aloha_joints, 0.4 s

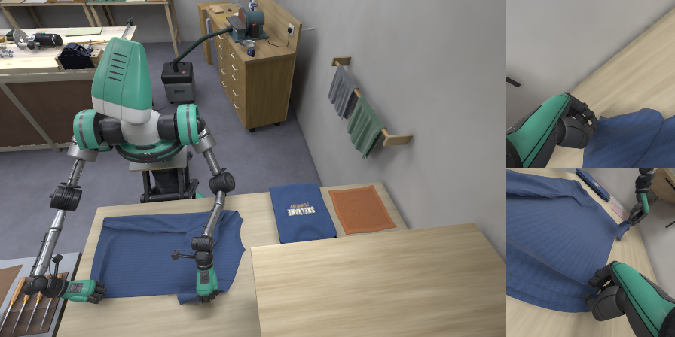R joints 60 22 -31 41 76 -86 -91, 593 -219 14, 1 3 -100, 1 100 3, 2, tips 17 45 120, 21 60 124, 4 63 124, -13 61 122, -28 64 110. L joints 46 23 -25 77 22 -67 18, 668 229 78, 8 0 -100, -100 0 -8, 0, tips 18 -47 121, 22 -60 126, 4 -51 123, -13 -50 122, -28 -52 109. Torso joints 252. Base. Camera 929 358 1126, -63 10 -77, 13 99 2
[0.802, 0.402, -0.431, 1.347, 0.377, -1.161, 0.314, 0.00, 0.018, -0.047, 0.121, 0.022, -0.060, 0.126, 0.004, -0.051, 0.123, -0.013, -0.050, 0.122, -0.028, -0.052, 0.109, 1.041, 0.390, -0.537, 0.710, 1.330, -1.505, -1.580, 0.02, 0.017, 0.045, 0.120, 0.021, 0.060, 0.124, 0.004, 0.063, 0.124, -0.013, 0.061, 0.122, -0.028, 0.064, 0.110, 0.252, 0.000, 0.000, 0.000]

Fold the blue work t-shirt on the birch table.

[0.805, 0.400, -0.432, 1.341, 0.377, -1.159, 0.313, 0.00, 0.019, -0.066, 0.111, 0.020, -0.041, 0.119, 0.005, -0.048, 0.122, -0.013, -0.050, 0.122, -0.027, -0.052, 0.109, 1.043, 0.382, -0.541, 0.699, 1.325, -1.500, -1.581, 0.00, 0.018, 0.061, 0.113, 0.020, 0.047, 0.120, 0.004, 0.056, 0.122, -0.013, 0.057, 0.122, -0.028, 0.060, 0.110, 0.252, 0.000, 0.000, 0.000]
